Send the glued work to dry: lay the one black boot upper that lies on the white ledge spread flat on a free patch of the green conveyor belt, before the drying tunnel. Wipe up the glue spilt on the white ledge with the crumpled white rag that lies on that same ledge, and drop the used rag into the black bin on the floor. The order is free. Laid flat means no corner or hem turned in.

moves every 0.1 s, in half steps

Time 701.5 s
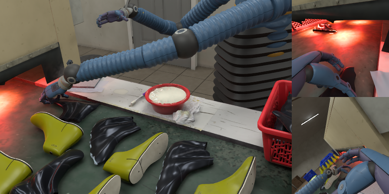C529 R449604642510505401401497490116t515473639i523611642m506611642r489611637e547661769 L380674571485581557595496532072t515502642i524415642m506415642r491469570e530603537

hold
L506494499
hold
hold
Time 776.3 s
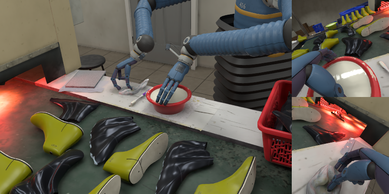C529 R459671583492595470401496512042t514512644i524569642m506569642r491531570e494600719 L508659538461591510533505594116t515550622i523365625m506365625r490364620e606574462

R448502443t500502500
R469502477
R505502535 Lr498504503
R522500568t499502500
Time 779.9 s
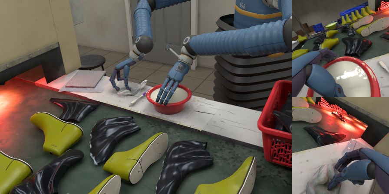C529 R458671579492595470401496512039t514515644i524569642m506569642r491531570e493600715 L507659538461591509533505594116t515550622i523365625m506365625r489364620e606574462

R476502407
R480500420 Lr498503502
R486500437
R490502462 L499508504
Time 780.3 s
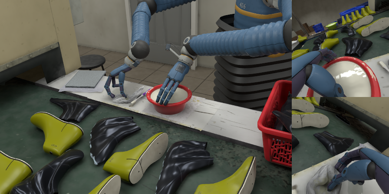C529 R454671563493595470401496512041t514513644i524569642m506569642r491531570e493601698 L508659538461591509533505594116t515550622i523365625m506365625r489365620e606574462

R497502483
hold
Rt501502500
hold
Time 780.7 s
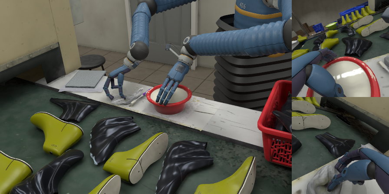C529 R453671561492595470401496512041t514513644i524569642m506569642r491531570e494601696 L507659538461591509533505594116t515550622i523365625m506365625r489364620e606574462

L502508502
Lt499496503
hold
Lr499503502
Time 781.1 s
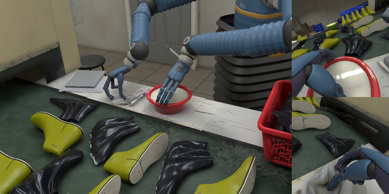C529 R453671561492595470401496512040t515514644i524569642m506569642r491531570e494601696 L508659538461591510533504594116t515550622i523365625m506365625r489364620e606574462

hold
Lt498496504
hold
hold
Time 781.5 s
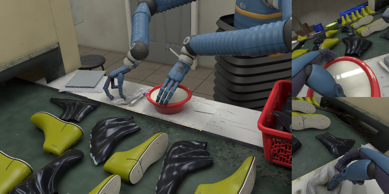C529 R453671561492595470401496512040t515514644i524569642m506569642r491531570e494601696 L508659538461591510533505594116t515550622i523365625m506365625r489364620e606574462

hold
hold
hold
Lt498496503m501501501
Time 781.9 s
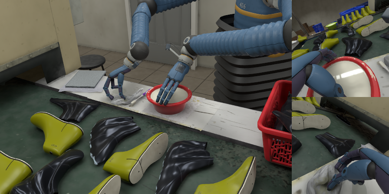C529 R453671561492595470401496512040t515514644i524569642m506569642r491531570e494601696 L508659538461591510533504594116t515550622i523365625m506364625r489364620e606574462

Rt499500500
Lm500502501
hold
Lt499496503
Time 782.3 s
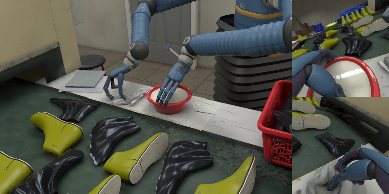C529 R453671561492595470401496512040t515514644i524569642m506569642r491531570e494601696 L508659538461591510533504594116t515550622i523365625m506365625r489364620e606574462

Lr499503503
hold
hold
hold
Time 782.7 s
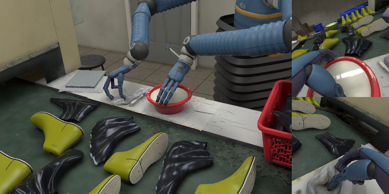C529 R453671561492595470401496512041t515513644i524569642m506569642r491531570e494601696 L508659538461591510533505594116t515550622i523365625m506365625r489364621e606574462

hold
Lm500502500r499504502
hold
Rt499501500
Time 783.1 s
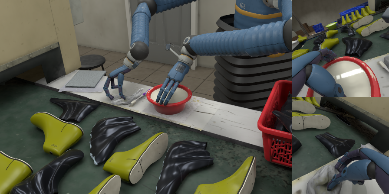C529 R453671561492595470401496512041t515513644i524569642m506569642r491531570e494601696 L508659538461591509533505594116t515550622i523365625m506365625r489364620e606574462

hold
hold
hold
Lr499503502
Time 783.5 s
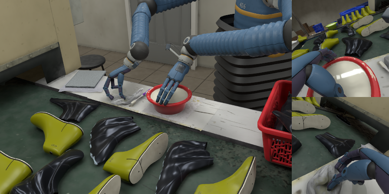C529 R453671561492595470401496512040t515514644i524569642m506569642r491531570e494601696 L508659538461591509533505594116t515550622i523365625m506365625r490364620e606574462

hold
Lm499502500
Lm499502501
hold
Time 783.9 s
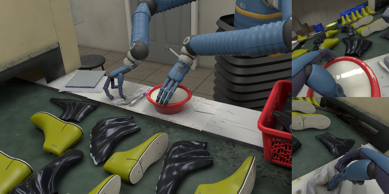C529 R453671561492595470401496512040t515514644i524569642m506569642r491531570e494601696 L508659538461591509533505594116t515550622i523365625m506365624r490364620e606574462

hold
hold
hold
hold
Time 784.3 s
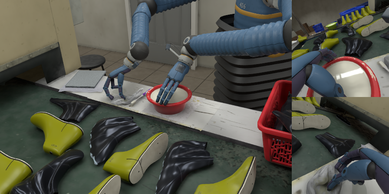C529 R453671561492595470401496512040t515514644i524569642m506569642r491531570e494601696 L508659538461591509533505594116t515550622i523365625m506365625r490364620e606574462

hold
Lm500502501
Lt498496504
hold
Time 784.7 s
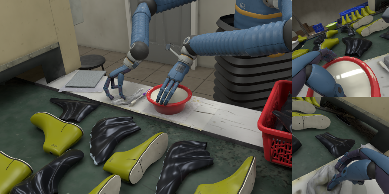C529 R453671561492595470401496512040t515514644i524569642m506569642r491531570e494601696 L508659538461591509533505594116t515550622i523365625m506365625r490364620e606574462

hold
hold
Lt498496503
hold
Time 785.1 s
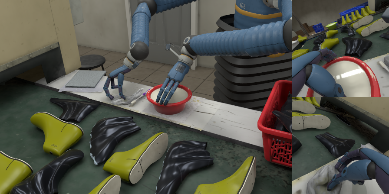C529 R453671561492595470401496512040t515514644i524569642m506569642r491531570e494601696 L508659538461591509533505594116t515550622i523365625m506365625r490364620e606574462

hold
hold
Lm501503500
hold
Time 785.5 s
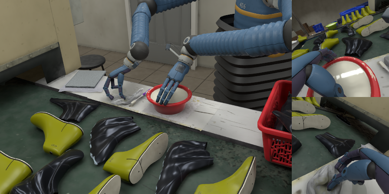C529 R453671561492595470401496512040t515514644i524569642m506569642r491531570e494601696 L508659538461591509533505594116t515550622i523365625m506365625r490364620e606574462

hold
hold
Lm500503501
hold
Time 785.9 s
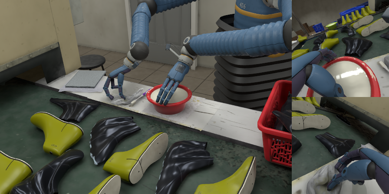C529 R453671561492595470401496512040t515514644i524569642m506569642r491531570e494601696 L508659538461591509533505594116t515550622i523365625m506365624r490364620e606574462

Lm500503502
hold
hold
hold
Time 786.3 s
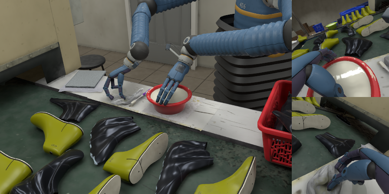C529 R453671561492595470401496512040t515514644i524569642m506569642r491531570e494601696 L508659538461591509533505594116t515550622i523365625m506365625r490364620e606574462

Lr498503502
Rt498501500
hold
hold
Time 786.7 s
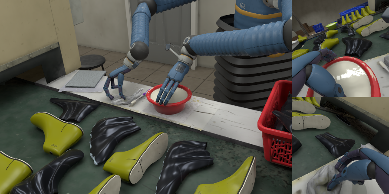C529 R453671561492595470401496512040t515514644i524569642m506569642r491531570e494601696 L508659538461591509533505594116t515550622i523365625m506365625r490364620e606574462

hold
Lm499503501
hold
hold
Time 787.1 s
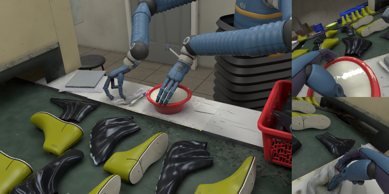C529 R453671561492595470401496512040t515514644i524569642m506569642r491531570e494601696 L507659538461591509533505594116t516550622i523365625m506365625r489365620e606574462

R498500538t499503500i500498500m500499500
R492500578t500503500
R488500599t500508501i500496499m500497499r500500498
R495500598t500513501i499494498m500494498r500500496 Lm500502500
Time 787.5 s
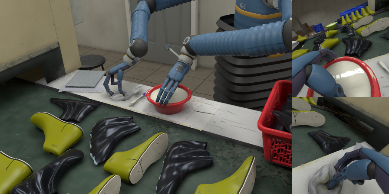C529 R452671573492595470401496512036t516516644i524566642m506568642r491532570e493600709 L507659538461591509533505594116t516550622i523365625m506365625r489365620e605574462

R517500596t499510501m500495499
R534502582t499505500i500497500r500500496
R505502521t498500500m500498501r500501496
R462502456t498498500 Lt497495504
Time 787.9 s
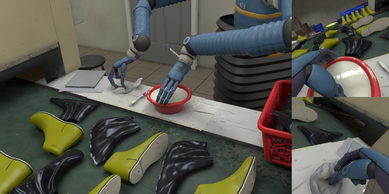C529 R455671588492595469401495512023t517525645i523562641m506564641r491532565e494599722 L508659538461591509533505594116t516550622i523365625m506365625r490365620e606574462

R440502420t499499500r500502498 L500508498r498502502
R442502430r500501500 Lm501502501
R479500491t499500500r500500502
R519500558i500500501r500499503
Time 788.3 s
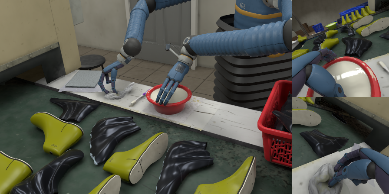C529 R445671576493595470401496512026t516522645i523561641m506563642r491533563e493599711 L507659538461591510533505594116t516550622i523365625m506366625r490364620e606574462

R540500595t499500500r500499503 L501506504m500501501
R537500587r500499503 L502508502
R498502524 L502508500
R458502461r500500502 L502508500
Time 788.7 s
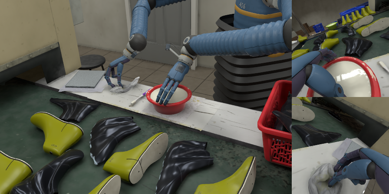C529 R450671590492595469401495512027t516520645i523561642m506563642r491532567e494599724 L508659538461591509533505594116t515550622i523365625m506365625r490364621e606574462

R437500425
R440500432t499501500r500500501
R480500489 L502508500
R524500554 Lt497495504m499501500
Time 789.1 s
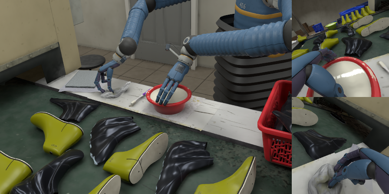C529 R440672580493595470401496512028t516520645i523561642m506563642r491532569e493598713 L507659538461591510534504594116t516550622i523365625m506365625r490364620e606574462

R548500591
R548500582 L501508504
R512500516 L502508500
R472500449 L502508500m500501500
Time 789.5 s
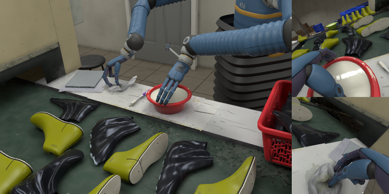C529 R446671592492595469401495512027t515520644i523561642m506563642r491532569e494598726 L508659538461591509533505594116t515549622i523365625m506365625r489364620e606574462

R453500412r500500501
R458500420
R499500480
R542500543
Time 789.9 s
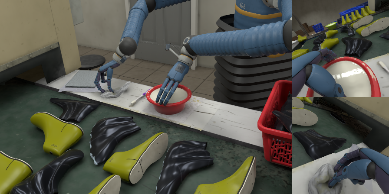C529 R439671579493595470401496512027t515520644i523561642m506563642r491532569e493598713 L507659538461591510533504594116t515550622i523365625m506365625r490364620e606574462

R565500577
R564500569 L502508502
R525500506
R485500441 Lr498503501
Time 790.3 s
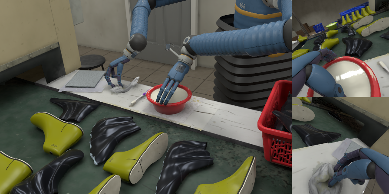C529 R450671590492595469401495512027t515521644i523561642m506563642r491532570e494599724 L508659538461591509533505594116t515549622i523365625m506365625r490364620e606574462

R462502407
R465500415
R502500476 L504506501
R544500543
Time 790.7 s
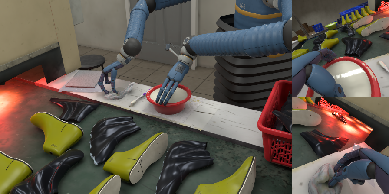C529 R445671576492595470401496512027t516521645i523562642m506563642r491532570e493599710 L507659538461591510533504594116t515550622i523365625m506365625r490364620e606574462

R564500581 L501506504
R559500572 L502508502m500501501
R518500513 L502508500r498503503
R474500449 L502508500
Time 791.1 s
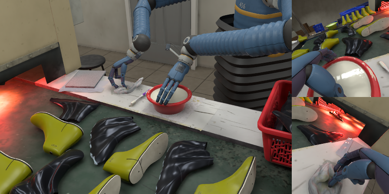C529 R455671587492595469401495512027t515520644i523561642m506563642r491532570e494599722 L508659538461591509533505594116t515550622i523365625m506365625r490364620e606574462

R449502415
R449500425
R486500486 L502506500
R526500553 Lr497503502
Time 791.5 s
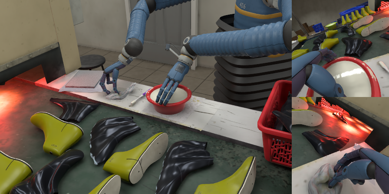C529 R447671575492595470401496512027t516520645i523561642m506563642r491532570e493599710 L507659538461591510533504594116t516550622i523365625m506365625r490364620e606574462

R544500592
R541500587 L501508504
R500500524
R463500464 L502508500m501501500
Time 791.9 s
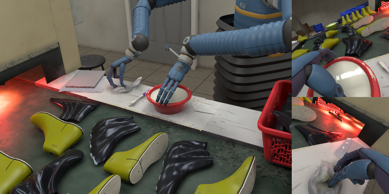C529 R452671589492595469401495512028t515520644i523561642m506563642r491532570e494599723 L508659538461591509533505594116t515549622i523365625m506365625r489364620e606574462

R464500456 Lr498503502
R484500483
R498500500 Lr498503502
hold
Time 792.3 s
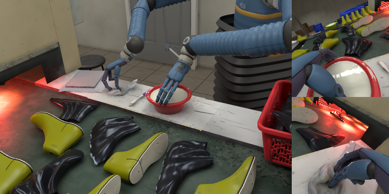C529 R448671583492595470401496512028t515519644i523561642m506563642r491532570e493599717 L507659538461591510533504594116t515550622i523365625m507365625r489364620e606574462

L502508502r499502502
R491500491
R465500462
R454500456 Lm499500500
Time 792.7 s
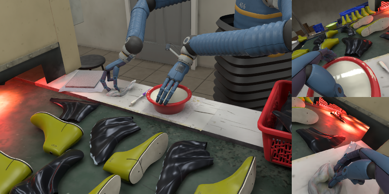C529 R446671582492595470401496512028t515519644i523561642m506563642r491532570e493599714 L507659538461591509533505594116t515550622i523365625m507365625r490364620e606574462

R487500506
R524500567
R544500596
R535500576 Lr498503501
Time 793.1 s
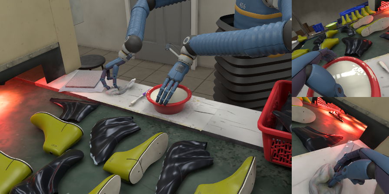C529 R445671586492595470401495512027t516520645i523561642m506563642r491532570e494598723 L507659538461591509533505594116t515550622i523365625m506365625r490364620e606574462

R494500509
R456502446
R440502416 Lr498503502
R456500434
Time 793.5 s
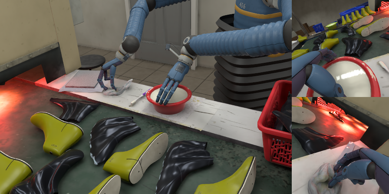C529 R441671583492595470401496512028t515519644i523561642m506563642r491532570e493598716 L507659538461591509533505594116t515550622i523365625m506365625r490364620e606574462

R500500498 L504506501
R539500559
R559500586 L501506504
R553500563 L502508502
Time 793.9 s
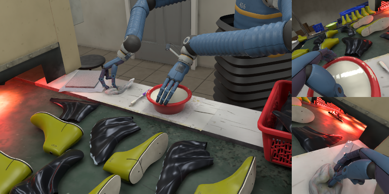C529 R445671590492595470401495512027t516521645i523561642m506563642r491532570e494598723 L508659538461591509533505594116t515550622i523365625m506365625r489364620e606574462

R513500496 L502508500r498503503
R474502435 Lt497496503
R458502404
R469500424
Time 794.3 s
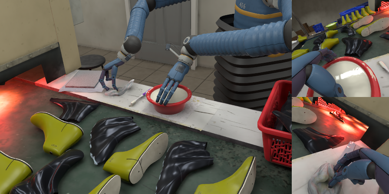C529 R443671581492595470401496512028t515520644i523561642m506563642r491532570e493599714 L507659538461591510533505594116t515550622i523365625m506365625r490364620e606574462

R512500488 L502508500
R551500551
R570500580 L501506504
R559500560 L502508502r498503502
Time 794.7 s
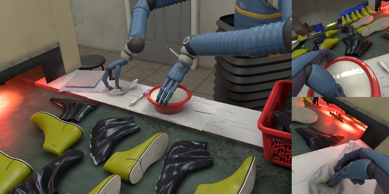C529 R450671586492595470401495512026t516521645i523562642m506563642r491532570e494599721 L508659538461592509533505594116t515550622i523365625m506365625r489364621e606574462

R515500494 L502508502
R474502433 Le494498501
R456502406 L500508498
R465500430 L502508500r498504502
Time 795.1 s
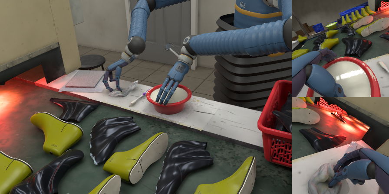C529 R448671578492595470401496512027t515520644i523561642m506563642r491532570e493599712 L507659538461591510533505594116t515550622i523365625m506365625r489365621e606573462

R507500495 Lt498496503
R541500559
R555500590 L501506504
R544500570 L502508502r498503502
